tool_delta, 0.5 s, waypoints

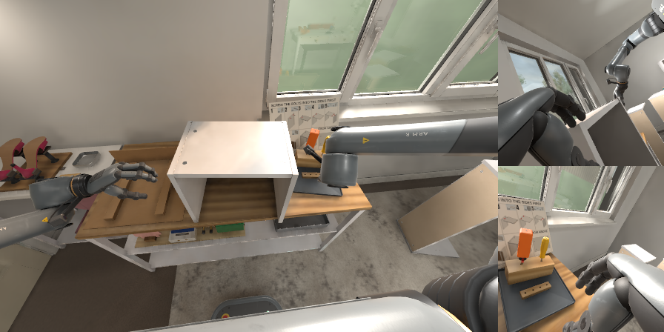R 272 472 377, -5 95 30, 85 -12 51, 51, tips 17 14 124, 27 82 125, 6 83 125, -16 83 121. L -303 431 298, 76 63 14, -57 76 -32, 62, tips 17 -7 124, 27 -86 125, 6 -86 124, -13 -40 67. Base. Head -6 49. Camera 1526, 0 75 66, 100 0 0

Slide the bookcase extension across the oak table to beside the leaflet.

R467373545487532545503t500496500i500500500m500499500r500500500 L497518530519478448498t500499500i500501500m500501500r500500500 B500500500
